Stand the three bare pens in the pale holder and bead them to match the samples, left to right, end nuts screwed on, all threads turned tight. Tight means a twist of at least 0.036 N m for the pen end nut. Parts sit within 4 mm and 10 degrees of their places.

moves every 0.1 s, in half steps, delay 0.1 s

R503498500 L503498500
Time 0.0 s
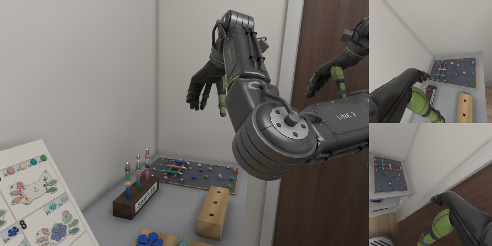C513 R615514436500600500457500590096t515488623i521606624m504606625r487607622l472604602e696440436 L519523407500600501544501410096t515512623i521394624m504394625r487393622l472396602e532523326

R503494500 L503492500
R503482500e497482500 L503480500e500484500
R503470500e496468498 L503468500e502474499
R503470500e496466498 L503468500e502474499
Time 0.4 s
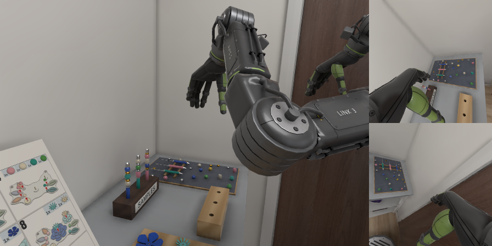C513 R615512436500600500457500590096t515488623i521606624m504606625r487607622l472604602e696439436 L519520407500600501544501410096t515512623i521394624m504394625r487393622l472396602e531521326

R504484499e496482498 L503484500
hold
hold
hold
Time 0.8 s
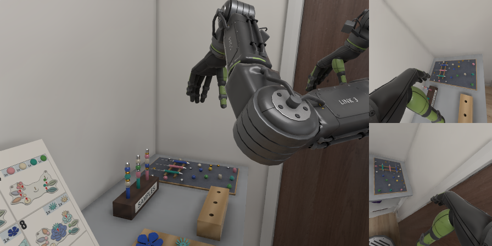C513 R616509436500600500457500590096t515488623i521606624m504606625r487607622l472604602e696435436 L519518407500600501544501410096t515512623i521394624m504394625r487393622l472396602e532517326

hold
R503498500
Lm500503500
Li498500500m500520498r500513502l500503502
Li496500500m500547483r501546492l502524507
Li495500500m502556459r502561468l506556494
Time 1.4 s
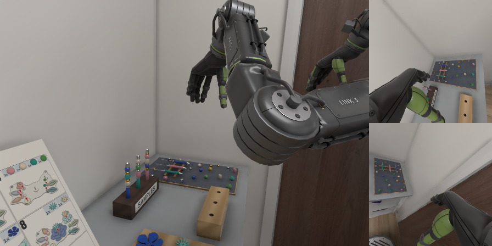C513 R615509436500600500457500590096t515488623i521606624m504606625r487607622l472604602e696435436 L519518407500600501544501410096t515512623i521394624m504396625r487393622l472396602e532517326

Lm502540454r502550450l507561465
Li498500500m502516467r501521456l504539454
Lr501504475l502510464
Lm500500496l500499488
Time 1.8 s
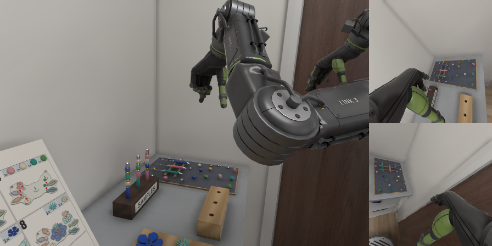C513 R615509436500600500457500590096t515488623i521606624m504606625r487607622l472604602e696435436 L519518407500600501544501410071t515512623i516396624m506456579r490460576l479462575e532517326

Lr501500496l501500497
Ll501500498 B501504499
B503514497
B505527494
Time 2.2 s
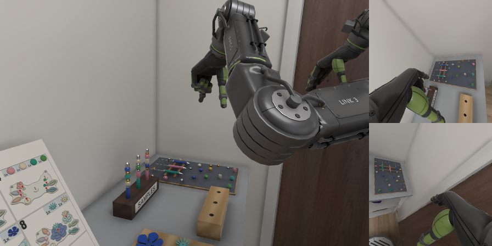C513 R615509436500600500457500590096t515488623i521606624m504606625r487607622l472604602e695435436 L519518407500600501544501410072t515512623i516395624m506456575r490460567l479462562e531517326

B507537492
Ll500499499 B508544491
B509546490
B508544490
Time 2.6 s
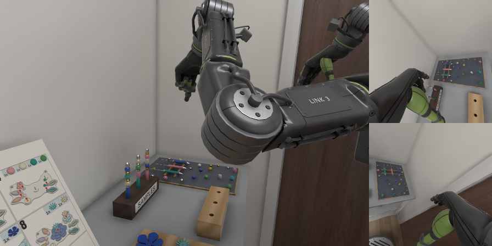C513 R602509432500600500459500591096t515488623i521606624m504606625r487607622l472604602e681435431 L505518406499600501542501409072t515512623i516395624m506456575r490460566l479461560e515517325

B507537492
B505527494
B503516497
hold
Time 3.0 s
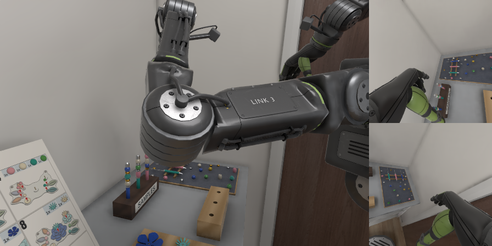C513 R586509429500600500461500592096t515488623i521606624m504606625r487607622l472604602e668435426 L488518406500600501539501408072t515512623i516395624m506456575r490460566l479461560e498516324

L509494499
hold
hold
hold
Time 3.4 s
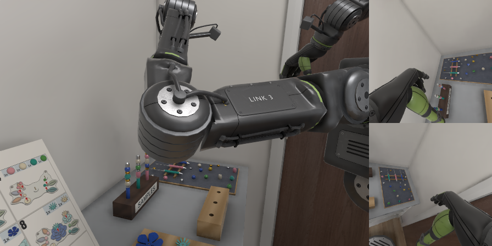C513 R587509430499600500461500592096t515488623i521606624m504606625r487607622l472604602e667435426 L489517406499600501539501408072t515512623i516395624m506456575r490460566l479461560e497516324

hold
hold
hold
hold
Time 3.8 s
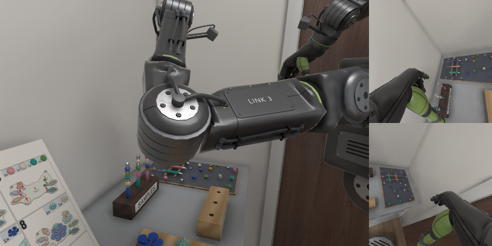C513 R585509429500600500461500592096t515488623i521606624m504606625r487607622l472604602e666435426 L487518405500600501539501408072t515512623i516395624m506456575r490460566l479461560e497517324

R504498499
L502498499e499512506
Le498514511
Le496520515
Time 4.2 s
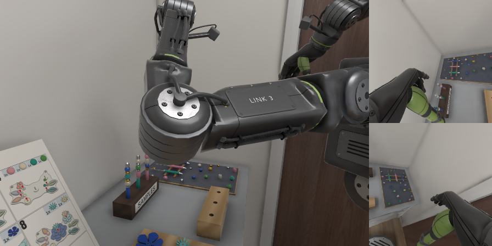C513 R586509429500600500461500592096t515488623i521606624m504606625r487607622l472604602e666435426 L488518406500600501539501408072t515512623i516395624m506456575r490460566l479461560e497518324

L503498500
Le497518517
L506496501e496522522
Le496526525
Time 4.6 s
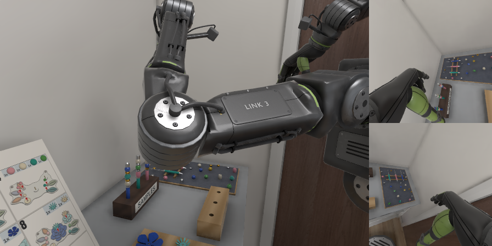C513 R586509429500600500461500592096t515488623i521606624m504606625r487607622l472604602e666435426 L488518405500600501540501408072t515512623i516395624m506456575r490460566l479461560e496521327

Le496528528
L504502509500502500500t500491501i500509501
L507520534500508500500t500488501i500511501
L511534556500514500500t500487501i500513501
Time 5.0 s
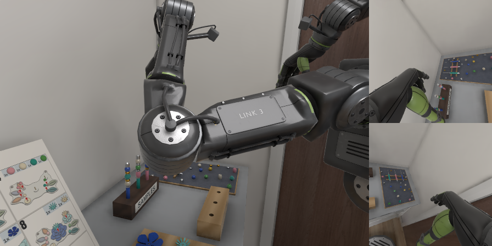C513 R586509429500600500461500592096t515488623i521606624m504606625r487607622l472604602e666435425 L488518406500600501539501408072t515512623i516395624m506456575r490460566l479461560e495525332

L513544572500518500500t500488500i500513500e495480506
L513548579501518502500t500487500i500514500e492492526
L513552582503520500500t500487500i500512500e493528555
L515554585502520499500t500488500i500513500
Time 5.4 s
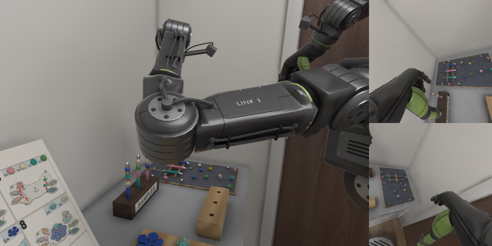C513 R586509429500600500461500592096t515488623i521606624m504606625r487607622l472604602e666435425 L490528420500600500528500404043t515494624i516415625m506456575r490460566l479461560e494521335

L517556584503520500500t500489500i500512500
L516558580501520502500t500491500i500511500
L515560575501520502500t500491500i499504500e514554571
L515560575501520502500t500499500
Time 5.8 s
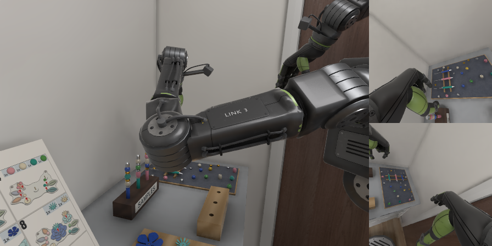C513 R586509429500600500461500592096t515488623i521606624m504606625r487607622l472604602e666435425 L492541439500600500513500401022t515480624i516430625m506456575r490460566l479461560e494532351

L514562574500518500500t501492498i501511497m500500498r500500499l500500499
L512562575503518500500t500499500i500501500m500500499r499500500l500501500
L513564572503520500500t501489498i501510498m500500499r500500499l500500499
L512566571501520502500t499502501i499497501m500500501r500500501l500500501
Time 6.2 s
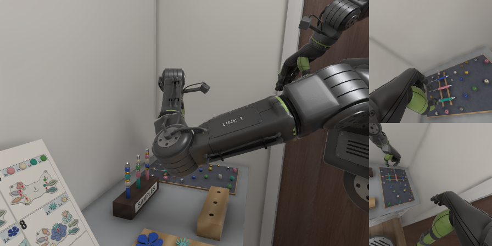C513 R586509429500600500461500592096t515488623i521606624m504606625r487607622l472604602e666435425 L495555456500600500498500400011t516473624i516437624m506456573r490460566l479461559e498541366

L512566571501518502500t500492498i501508498m500500499r500500499l500500499
L513566569501518502500t499504501i499495501m500500501r500500501l500500501
L513566569501520502500
L511562563503518500500
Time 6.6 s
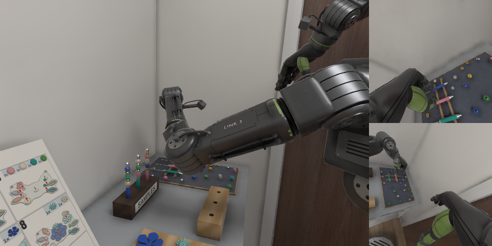C513 R586509429500600500461500592096t515488623i521606624m504606625r487607622l472604602e666435425 L496569469500600499485499401006t515469623i516439624m506456573r490460565l479461559e504546379

L509548550503514500500
L506532535501510502500
L503514515
hold
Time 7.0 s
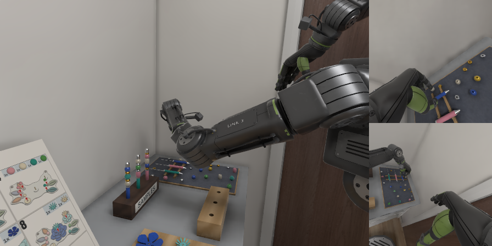C513 R586509429500600500461500592096t515488623i521606624m504606625r487607622l472604602e666435425 L498582483500600499472499404013t515473624i515434625m506456574r490460566l478461560e510546390

hold
L502496499
hold
hold
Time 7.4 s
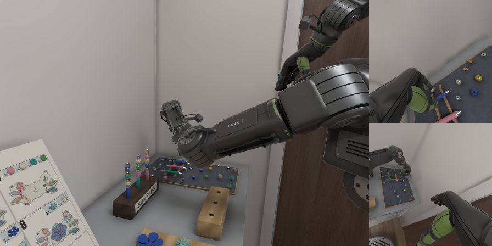C513 R586509429500600500461500592096t515488623i521606624m504606625r487607622l472604602e666435425 L498583483499600500472500404013t515473624i515434625m506456574r490460566l478461560e511547391

hold
hold
hold
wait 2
L503494498
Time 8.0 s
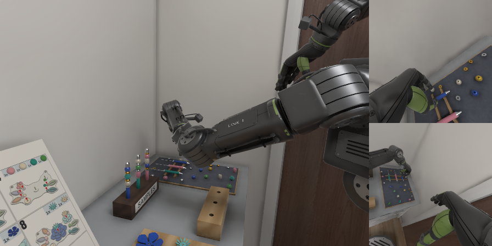C513 R586509429500600500461500592096t515488623i521606624m504606625r487607622l472604602e666435425 L498583484500600500472500404013t515473624i515434625m506456574r490460566l478461560e511547391

hold
L503496498
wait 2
L490532503500502500500
L479564505500504497500
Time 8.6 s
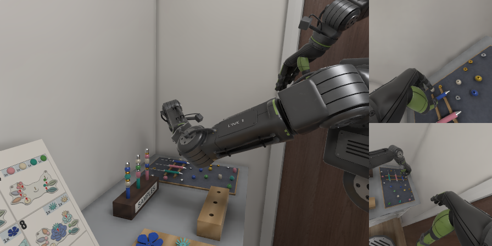C513 R586509429500600500461500592096t515488623i521606624m504606625r487607622l472604602e666435425 L498582483500600500472500404013t515473624i515434625m506456574r490460566l478461560e511547390

L487558502
L498534501
L503520498
L503510498
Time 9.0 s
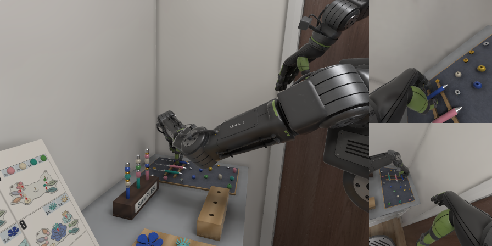C513 R585509429500600500461500592096t515488623i521606624m504606625r487607622l472604602e666435425 L495594484501600500470500404013t515473624i515434625m506456574r490460566l478461560e513548393

L503504498
hold
hold
L503494498t501495500i500503500
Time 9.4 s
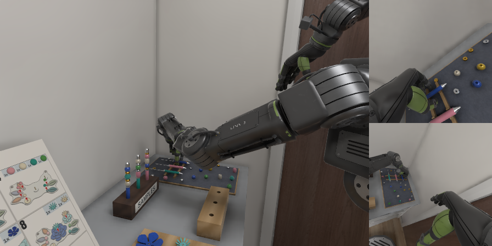C513 R586509429500600500461500592096t515488623i521606624m504606625r487607622l472604602e666435425 L495595484501600500471501404013t515473624i515434625m506456574r490460566l478461560e514549393

L503488498
Lt500495500i500504500
Lt500496500i500504500
Lt499496500i500504500
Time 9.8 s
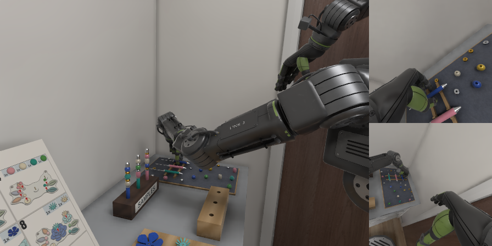C513 R585509429500600500461500592096t515488623i521606624m504606625r487607622l472604602e666435425 L495594484501600500471500404007t515469624i515436625m506456574r490460566l478461560e513549393

Lt500496500i500504500
Lt500496500i501504500
Lt500496500i500504500
Lt500499500i500501500
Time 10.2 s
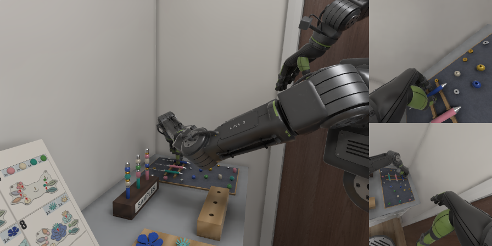C513 R586509429500600500461500592096t515488623i521606624m504606625r487607622l472604602e666435425 L495594484501600500471500404001t515465624i516441625m506456574r490460566l478461560e513549393

L503496498t501495498i501505498m500500499r500500498l501500498
L503488498t501492497i501508497m500500497r500500497l501500497
L502480499
L502464499t501491498i501508498m500500497r500500497l501500497
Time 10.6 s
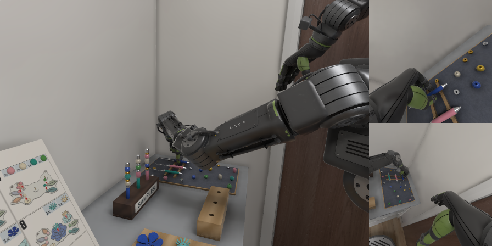C513 R586509429500600500461500592096t515488623i521606624m504606625r487607622l472604602e666435425 L495593484501600500470500404000t515464624i516442625m506456572r490460564l479461558e513549392

L503454498500500503500m500500497r500500497
L511450492503500510500m500500497l501500498
L521452485507502520500m500500497r500500497l500500498
L526450478509502526500
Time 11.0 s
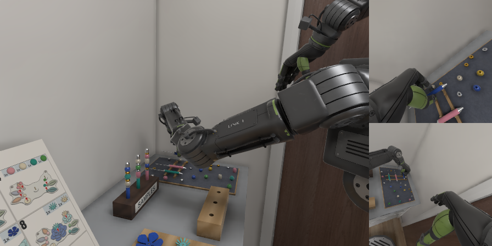C513 R586509429500600500461500592096t515488623i521606624m504606625r487607622l472604602e666435425 L496584483495600502470500405000t515463625i516442626m506456569r490460561l480461555e511547391

L530446476511502529500m500500497r500500497l500500498
L534446475511504529500
L534446475511504529500m500500497r500499498l500499498
L532446477511504529500
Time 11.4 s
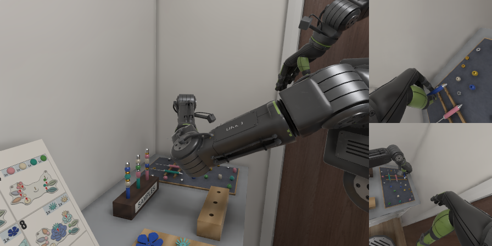C513 R586509429500600500461500592096t515488623i521606624m504606625r487607622l472604602e666435425 L502572478474596510468501405000t515463625i516442626m506456566r491460558l479461553e507549381

L533446474512502531500m500500497
L534448473512502531500m500499498r499499499l500499499
L534448473511504529500
L536450471509504530500
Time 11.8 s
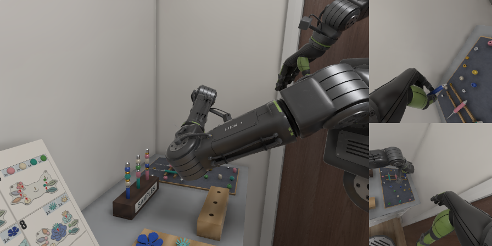C513 R586509429500600500461500592096t515488623i521606624m504606625r487607622l472604602e666435425 L508561473453586520465503406000t515463625i516442626m506455563r490459557l479459551e504548375

L536452471511502529500r500499499l500499499
L538454470512502531500
L537458469511504529500
L531466475509502523500
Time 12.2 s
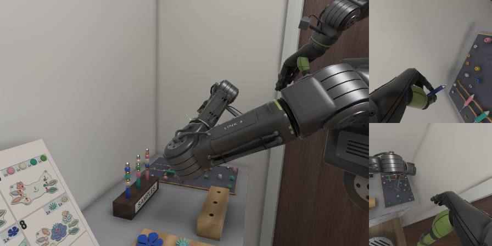C513 R586509429500600500461500592096t515488623i521606624m504606625r487607622l472604602e666435425 L515550467435571529462503407000t515463625i516442626m506455563r490458556l478458551e503547373

L523474481507502517500
L513484491
L505494496501500502500
L503498500
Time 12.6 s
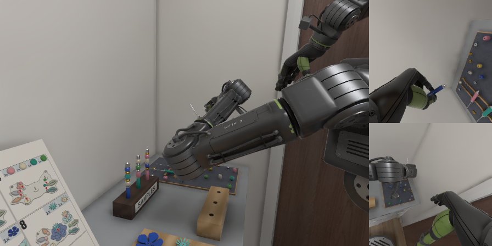C513 R586509429500600500461500592096t515488623i521606624m504606625r487607622l472604602e666435425 L518546464429563532461503408000t515463625i516442626m506455563r490458556l478458550e503547372

hold
hold
hold
Le490482497
Le478456494
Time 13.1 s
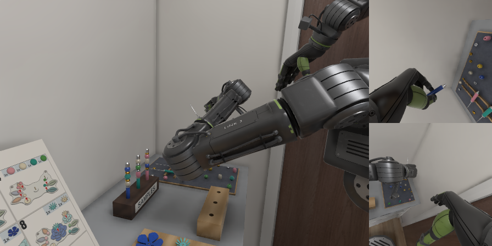C513 R586509429500600500461500592096t515488623i521606624m504606625r487607622l472604602e666435425 L518546464429563532461504408000t515463625i516442626m506455563r490458556l478458550e503547372

Le471442491
Le473438493
L504498499e476440495
Le480440497
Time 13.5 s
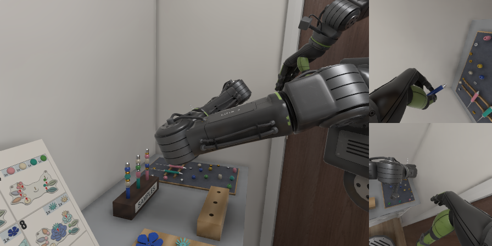C513 R586509429500600500461500592096t515488623i521606624m504606625r487607622l472604602e666435425 L518546464429563532461504408000t515463625i516442626m506455563r490458556l478458550e497536371

Le485446496
Le488448497
L502496499500500503500e489446498
L502498499e492450499
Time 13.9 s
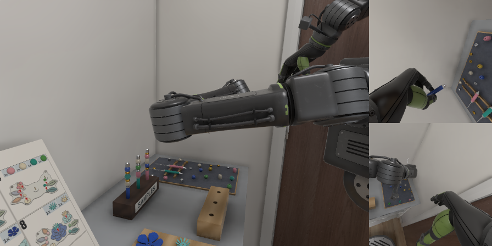C513 R586509429500600500461500592096t515488623i521606624m504606625r487607622l472604602e666435425 L519546464429563532461504408000t515463625i516442626m506455563r490458556l478458550e494523371

Le494452499
Re500504500 Le494448499
Le497448500
Le498448501
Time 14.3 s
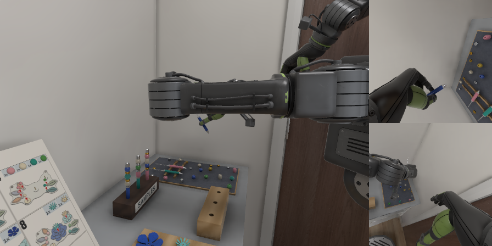C513 R586509429500600500461500592096t515488623i521606624m504606625r487607622l472604602e665434425 L518546464428562532461503408000t515463625i516442626m506455563r490458556l478458550e493512371

Re498500501 Le502440503
Le504448505
L502500499e504460502
L502494499e503474500
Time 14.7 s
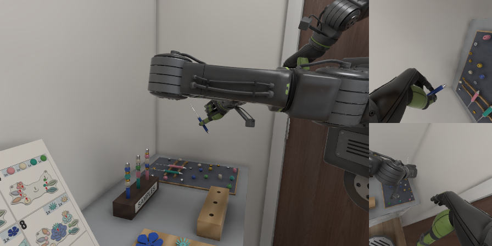C513 R586509429500600500461500592096t515488623i521606624m504606625r487607622l472604602e666435425 L518546464429562532461503408000t515463625i516442626m506455563r490458556l478458550e493501372

hold
hold
hold
B500500501
B498500508
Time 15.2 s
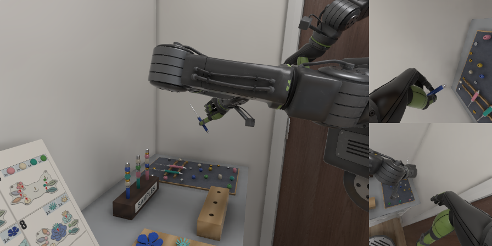C513 R586509429500600500461500592096t515488623i521606624m504606625r487607622l472604602e666435425 L518546464429562532461504408000t515463625i516442626m506455563r490458556l478458550e493498372

B494499520
B489498535
B486498548
B483497558
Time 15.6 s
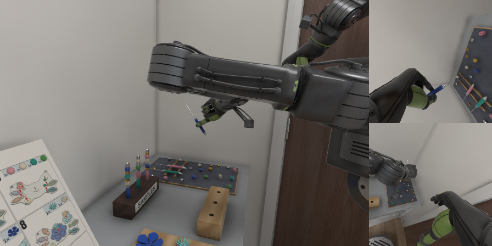C513 R584509427500600500457500591096t515488623i521606624m504606625r487607622l472604602e664435425 L515546459427563529465503406000t515463625i516442626m506455563r490458556l478458550e495498362

B480496565
B479496571
B479496573
B480496570
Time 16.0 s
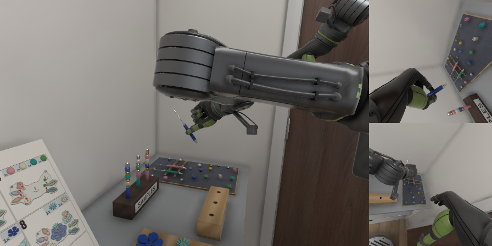C513 R578509411500600500442500581096t515488623i521606624m504606625r487607622l472604602e656435425 L505546430423562515483504402000t515463625i516442626m506455563r490458556l478458550e503498330

B481496565
B483497557
B486498546
B490499534
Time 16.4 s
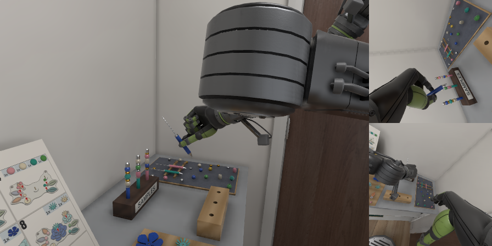C513 R575509393500600500426500567096t515488623i521606624m504606625r487607622l472604602e649435424 L500546397422562499504504400000t515463625i516442626m506455563r490458556l478458550e517498300

B495499520
hold
hold
hold
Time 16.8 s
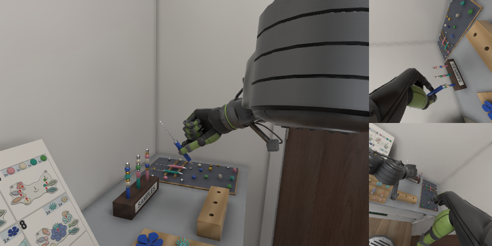C513 R575509386500600500420500560096t515488623i521606624m504606625r487607622l472604602e646435423 L499545382422562492513504401000t515463625i516442626m506455563r490458556l478458550e524498290

hold
hold
L516506495499508508500
L528518494497516517500
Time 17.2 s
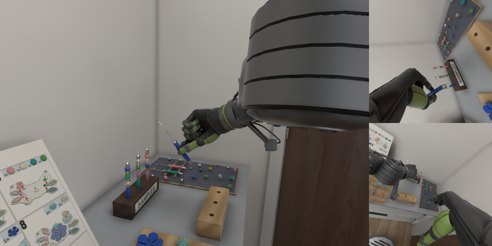C513 R575509386500600500420500561096t515488623i521606624m504606625r487607622l472604602e646435423 L499546383422562492512503401000t515463625i516442626m506455563r490458556l478458550e523498291

L535528494498522521500
L537530493499524526500
L539534492499524526500
L537534493500524524500
